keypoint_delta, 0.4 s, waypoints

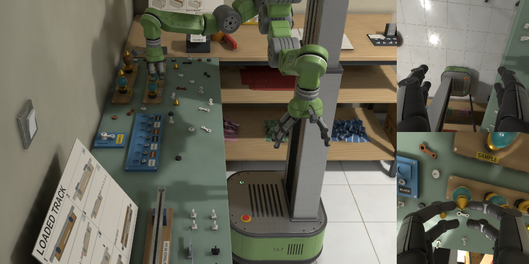R -181 918 1774, 0 100 1, -24 -1 97, 19, tips 19 -18 130, 18 17 130, -18 14 129, -18 -14 129. L 295 807 1162, 0 100 0, -100 0 -7, 126, tips 18 74 147, 18 -74 147, -18 -74 147, -18 74 147. Base. Camera 1016, 0 56 83, 100 1 0

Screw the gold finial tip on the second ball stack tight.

R499501490485499514518499484t500504499i500494498m500496499r500504499 L501500500498499504499500499 B500501500
